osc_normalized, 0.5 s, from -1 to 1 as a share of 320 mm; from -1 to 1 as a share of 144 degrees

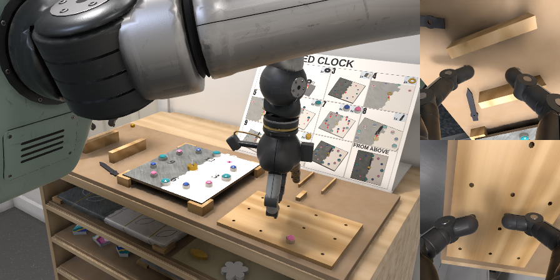R 412 -263 63, 1 1 -100, 95 32 1, 23, tips 0 -21 129, 23 102 130, 0 19 131, -23 102 129. L 494 312 92, 0 0 -100, 91 -42 0, 33, tips 0 26 145, 23 -101 131, 0 -25 147, -23 -102 129. Base. Camera -210 -577 465, 75 56 -36, 59 -80 -1

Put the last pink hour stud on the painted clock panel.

[-0.074, -0.133, -0.057, 0.000, 0.001, -0.003, 0.64, 0.000, 0.000, 0.000, 0.000, 0.000, 0.000, 0.000, 0.000, 0.000, 0.000, 0.000, 0.000, 0.001, -0.002, 0.000, 0.000, 0.000, 0.000, 0.48, 0.000, 0.000, 0.000, 0.000, 0.000, 0.000, 0.000, 0.000, 0.000, 0.000, 0.000, 0.000, 0.000, 0.000, 0.000]
